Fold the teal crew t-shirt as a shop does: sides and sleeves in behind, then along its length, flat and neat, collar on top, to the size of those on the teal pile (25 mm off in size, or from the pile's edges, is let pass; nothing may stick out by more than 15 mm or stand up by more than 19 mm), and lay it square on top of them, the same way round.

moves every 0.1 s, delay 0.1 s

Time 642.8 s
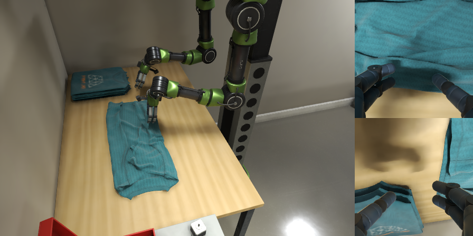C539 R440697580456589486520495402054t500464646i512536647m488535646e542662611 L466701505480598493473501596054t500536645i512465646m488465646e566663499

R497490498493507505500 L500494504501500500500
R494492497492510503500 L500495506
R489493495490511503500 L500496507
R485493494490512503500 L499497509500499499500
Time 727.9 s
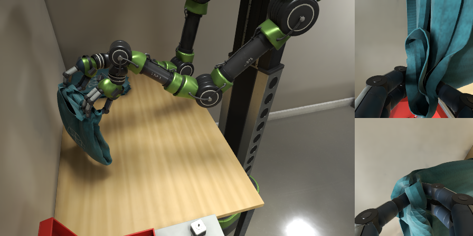C539 R394632462433554449535584542004t500492643i512514645m488512645e506649539 L425632425433554449541584536003t500521643i512500645m488502645e531627456

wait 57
B498495497
B494485490
B488472482
L500498507 B482461475
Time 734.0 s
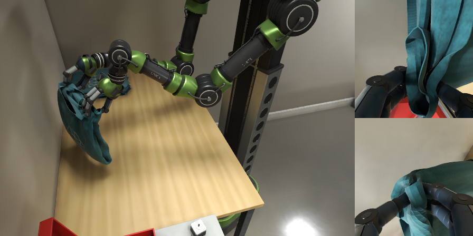C539 R392632468432554451536583542004t500492643i512514645m488512645e505649548 L423632430432554451541584536003t500521643i512500645m488502645e528628464

B478452469
B476447465
Rt500526484 L501498502499500500500 B476447465
B478452468
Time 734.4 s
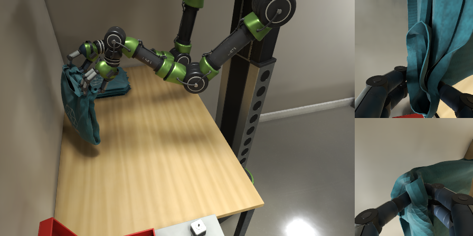C539 R382632511428554457540584538004t500492642i512514645m488512645e503649578 L409632470428554457545584531003t500521643i512500645m488502645e517628492

B481459473
R503498494500500500500 B486469480
B492482488
R502499496 L502500496 B497492494
